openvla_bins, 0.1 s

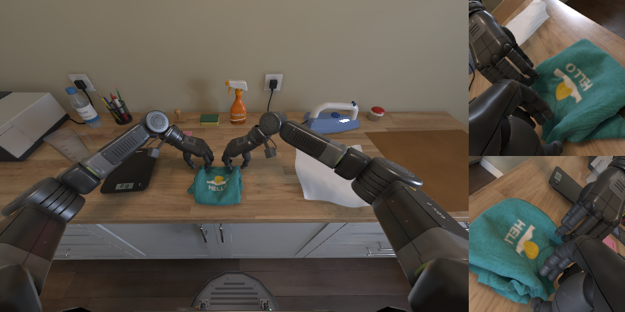R 8 39 659, -3 67 74, -100 -2 -2, 30, tips 15 24 124, 21 69 125, 4 69 125, -13 69 122, -28 72 109. L -130 38 660, 3 67 74, -100 2 3, 30, tips 15 -24 124, 21 -69 125, 4 -70 125, -13 -70 122, -28 -72 109. Base. Head 0 48. Camera 1480, 0 -67 -74

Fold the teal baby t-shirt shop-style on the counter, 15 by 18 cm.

128 126 125 128 128 128 79 128 128 128 128 128 128 128 128 128 128 128 128 128 128 128 128 126 125 128 128 128 79 128 128 128 128 128 128 128 128 128 128 128 128 128 128 128 128 128 128 128 128
